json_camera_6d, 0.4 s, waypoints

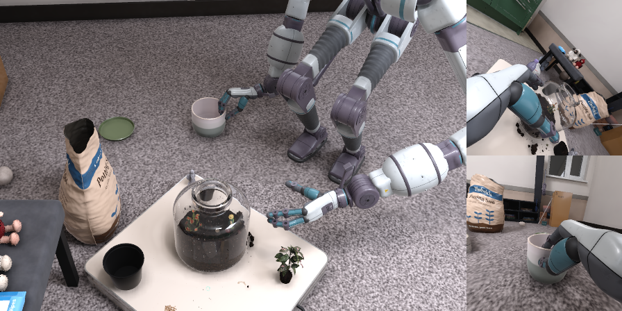R -33 -178 2223, -52 83 21, -85 -48 -21, 0, tips 24 50 151, 31 71 154, 6 67 153. L 152 141 1583, -86 -14 48, 44 -67 59, 119, tips 21 13 152, 30 -130 154, 6 -130 154. Camera 1526, 4 -71 -70
{"right": {"position": [-0.033, -0.178, 2.223], "rotation": [0.075, 0.284, -0.956, -0.852, -0.481, -0.209], "gripper": 0.000, "thumb": [0.024, 0.050, 0.151], "index": [0.031, 0.071, 0.154], "middle": [0.006, 0.067, 0.153]}, "left": {"position": [0.152, 0.141, 1.583], "rotation": [-0.237, -0.728, -0.644, 0.444, -0.671, 0.594], "gripper": 0.119, "thumb": [0.021, 0.013, 0.152], "index": [0.030, -0.130, 0.154], "middle": [0.006, -0.130, 0.154]}}

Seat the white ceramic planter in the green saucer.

{"right": {"position": [-0.033, -0.185, 2.215], "rotation": [0.079, 0.285, -0.955, -0.849, -0.483, -0.214], "gripper": 0.000, "thumb": [0.023, 0.081, 0.137], "index": [0.029, 0.045, 0.143], "middle": [0.007, 0.056, 0.148]}, "left": {"position": [0.152, 0.141, 1.583], "rotation": [-0.237, -0.728, -0.644, 0.444, -0.671, 0.594], "gripper": 0.119, "thumb": [0.021, 0.013, 0.152], "index": [0.030, -0.130, 0.154], "middle": [0.006, -0.130, 0.154]}}
